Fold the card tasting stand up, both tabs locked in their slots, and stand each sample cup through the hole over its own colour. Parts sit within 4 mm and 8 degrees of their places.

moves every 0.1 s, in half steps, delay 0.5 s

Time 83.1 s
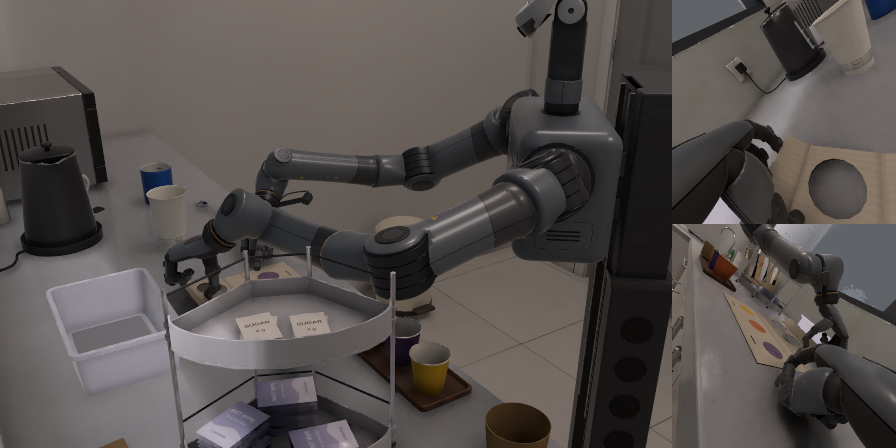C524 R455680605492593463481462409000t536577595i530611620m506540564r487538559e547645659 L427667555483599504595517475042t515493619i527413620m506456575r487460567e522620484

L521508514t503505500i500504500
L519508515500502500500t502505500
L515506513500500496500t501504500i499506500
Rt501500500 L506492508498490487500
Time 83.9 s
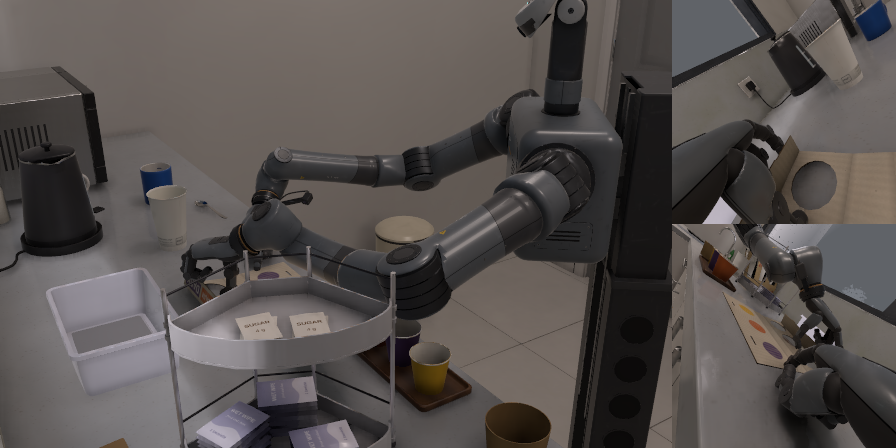C524 R455680605492593463481462409000t535577595i530610621m506540564r487538559e547645659 L434667559470595508592531475044t518495619i527412620m506456575r487460567e527625478

Ri498483504 L485488496501474475500
L484490495501474475500i500500501
L484492495501474475500i500497500
L484496495504474476500i500496500
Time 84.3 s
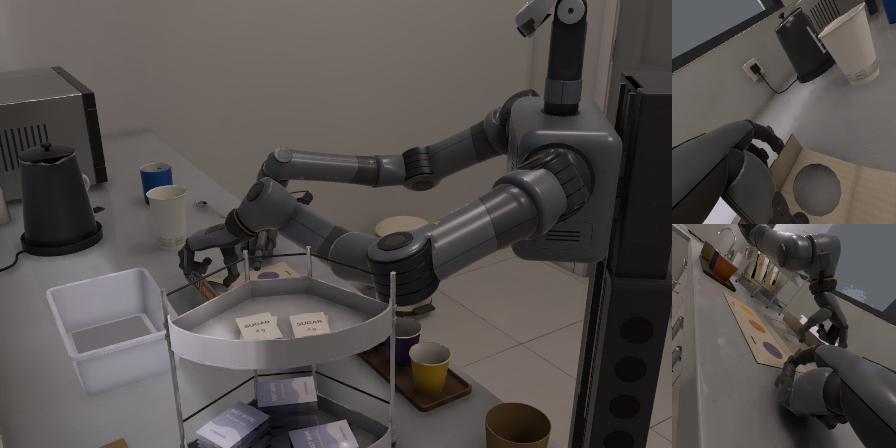C524 R455680605492593463481462409000t536577594i530611621m506540564r487538559e547645659 L434662559484599502598516493043t518495619i527416620m506456575r487460567e522621484

L484498495504474476500e484482539
L486500494504474476500
L487504497504474476500
L490508498505476475500
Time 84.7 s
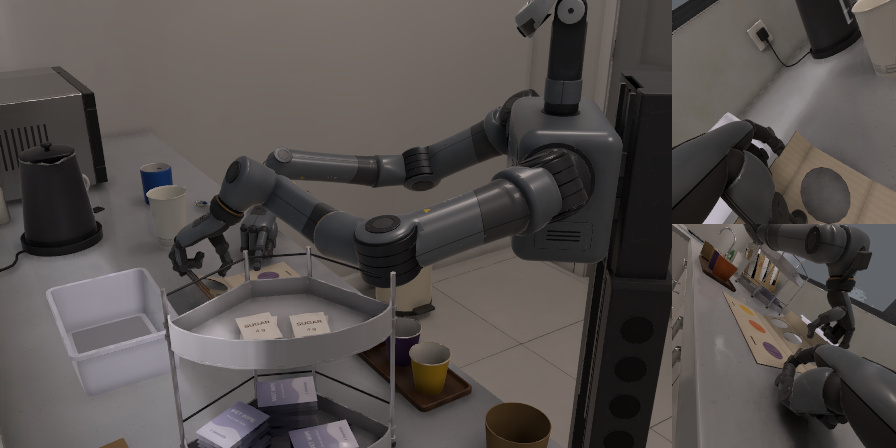C524 R455680605492593463481462409000t536577594i530610620m506540564r487538559e547645659 L432660558501600502599499510041t517494619i527417621m506456575r487460567e518619491

Ri498484505 L493510499508476476500
L496516500509474478500
L496520502507476479500
L497514504505486487500
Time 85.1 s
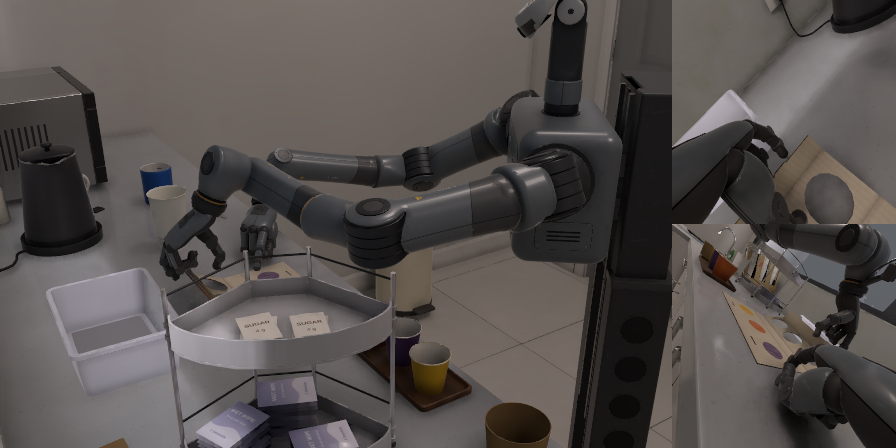C524 R455680605492593463481462409000t536577594i530610620m506540564r487538559e547645659 L430659557519598508594480529042t517494619i527414620m506456575r487460567e514616500

hold
L497504499
Ri498483505
hold
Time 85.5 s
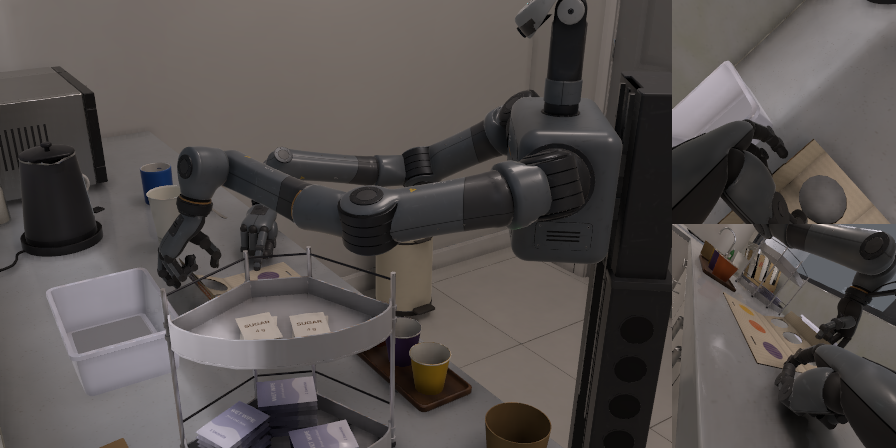C524 R455680605492593463481462409000t536577594i530611620m506540564r487538559e547645659 L430661557533592519581462544042t517494619i527414620m506456575r487460567e512615509

hold
Ri498482505 L496504500
L493506499
hold
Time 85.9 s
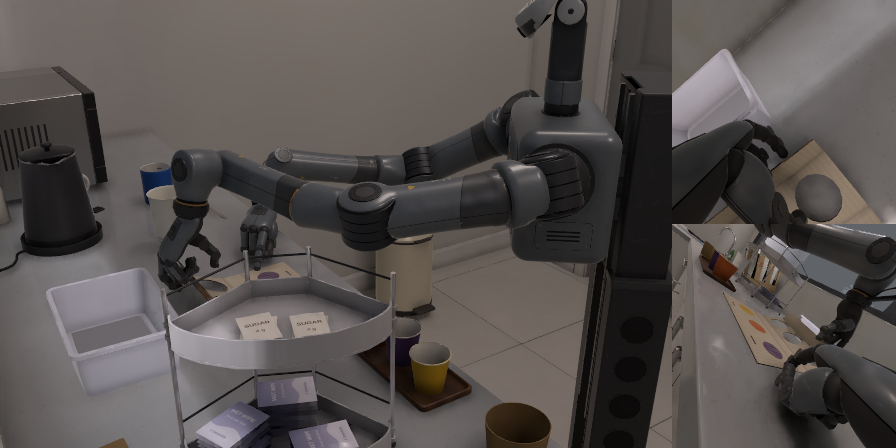C524 R455680605492593463481462409000t536577594i530611620m506540564r487538559e547645659 L431662557536591521578458546042t517494619i527414620m506456575r487460567e512614513

Ri498482504
L496504502
hold
hold
Lt499503502i500496502
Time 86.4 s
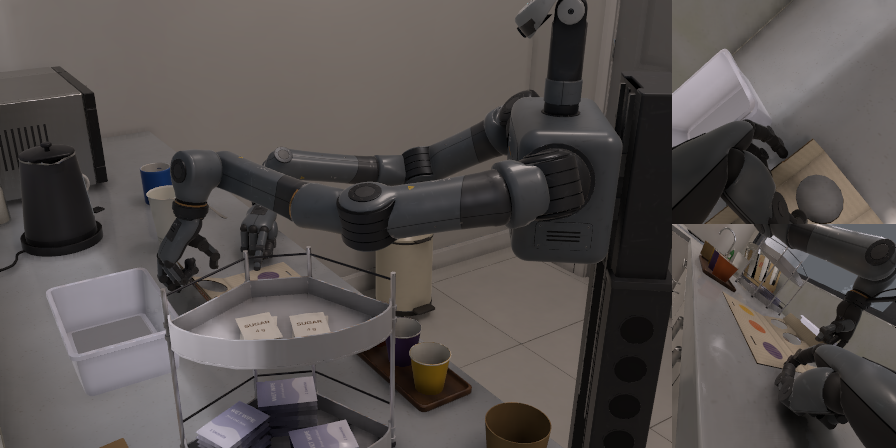C524 R455680605492592463481462410000t536577594i530610621m506540564r487538559e547645659 L430662557536591521578458546042t517494619i527414620m506456575r487460567e512614513

Lt499509504i501489504
Lt500514503i501488504
Lt500513501i501487501
Lt501510499
Lt500505499
hold
Ri498484505 Lt500501500
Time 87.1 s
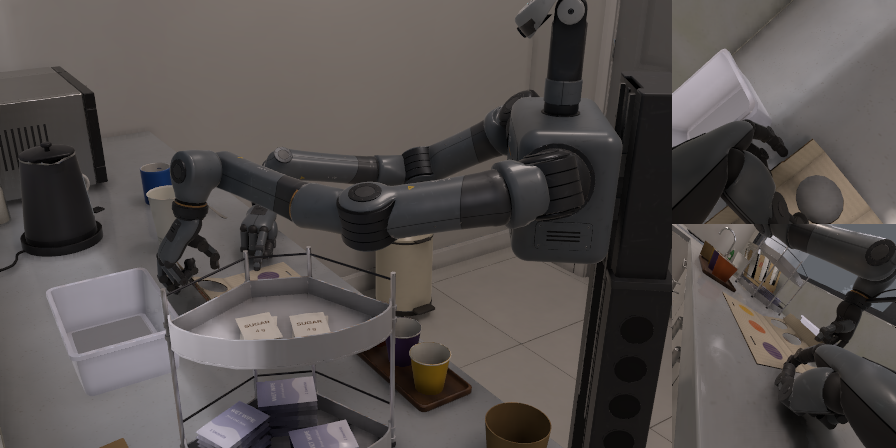C524 R455680604492592463481462410000t536577594i529609620m506540564r487538559e547645659 L430662557536591521578458546049t517498621i528408623m506456575r487460567e512614513

hold
hold
hold
hold
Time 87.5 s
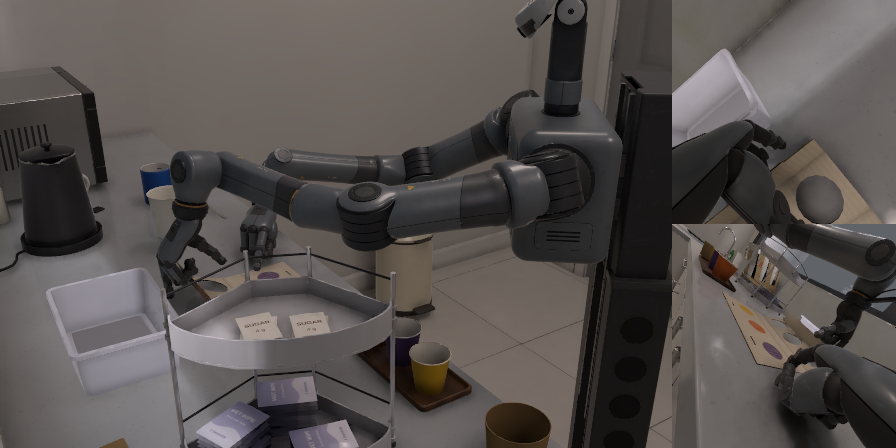C524 R455680605492593463481462409000t536577594i530610621m506540564r487538559e547645659 L430662557536591521578458546071t517513622i529395624m506456575r487460567e512614513

hold
hold
hold
hold
hold
hold
Ri498482504
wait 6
Ri498483505
hold
hold
Ri498483505
hold
hold
hold
hold
hold
Ri498483504
hold
hold
hold
hold
Lm500500499
hold
hold
Lm500500501
Lm500500501
hold
Ri498483505 L505508506t500495501i500505501
L521516514
L532520520t500496502
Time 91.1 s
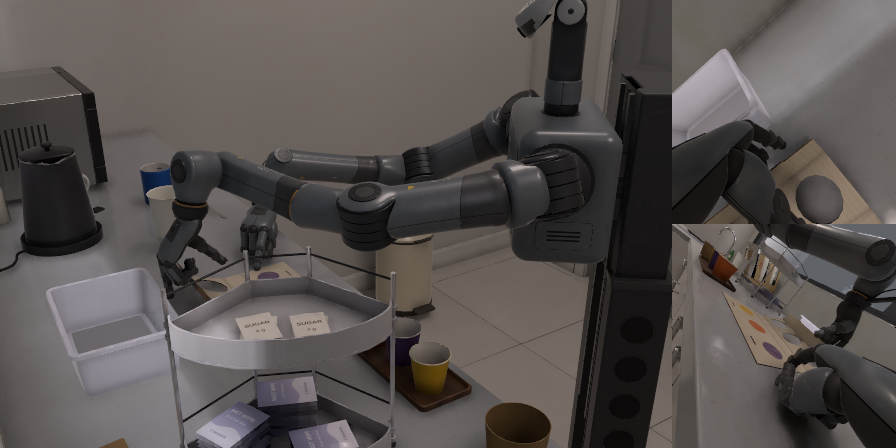C524 R455680605492592463481462410000t536577594i530610620m506540564r487538559e547645659 L430662557536591521578458546071t517513622i529395624m506456574r487460567e512614513

L536516522
L531500522
L528482520i500502501
L526468521501500497500e501486488
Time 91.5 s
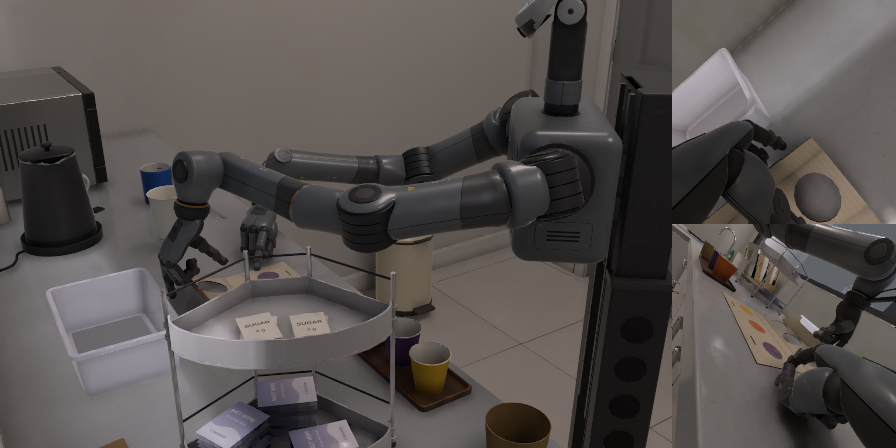C524 R455680605492592463481462410000t536577594i530610621m506540564r487538559e547645659 L432663559536591521578459546065t517509623i529399625m506456575r487460567e512616511

L526460521i499511503e500482491
L529458523i499516505e499484494
L536464527i498518505
Ri498484504 L542472531i498520506
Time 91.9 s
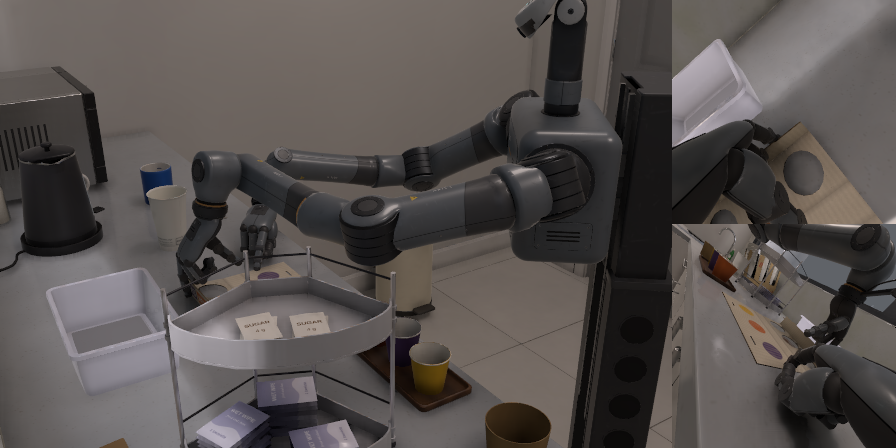C524 R455680605492592463481462410000t536577594i530610621m506540564r487538559e547645659 L439663562535591521578459547068t517508623i529391622m506456575r487460567e513618507

L546482533i498523506
L548492534i498524505
L550504533i498523504
L538514528i499517502
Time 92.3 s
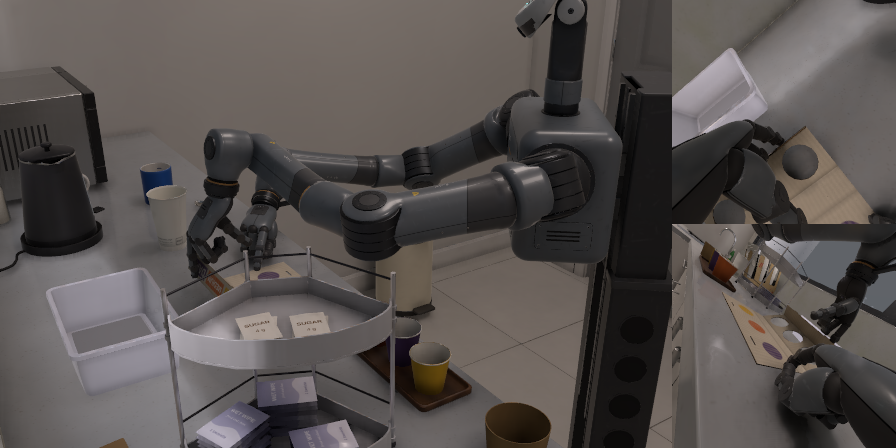C524 R455680604492592463481462410000t536577594i529610621m506540564r487538559e547645659 L444653565534592521578460548069t517508623i530389621m506456575r487460567e513614505

L514512511i500505501
Li500498501
Li501494500
L496504502i501492499
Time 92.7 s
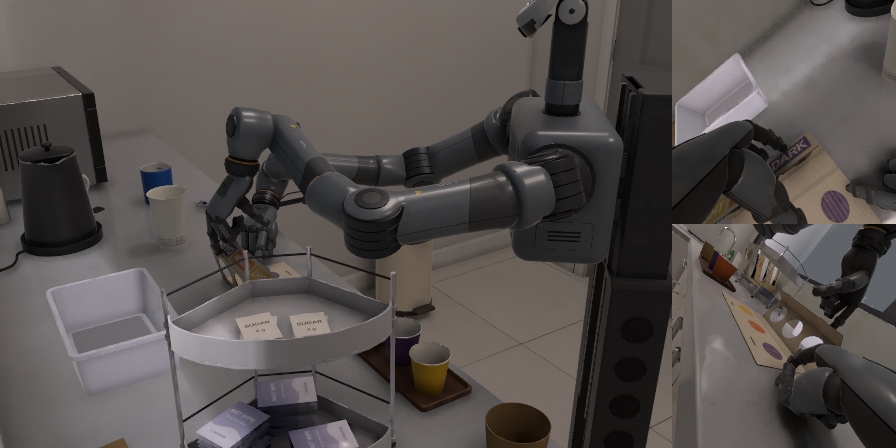C524 R455680604492592463481462410000t536577594i529609621m506540564r487538559e547645659 L453646571532592521579462547060t517508623i528406626m506456575r487460567e513613503

Li501492499
Li501493499
L497502504i501494499
hold
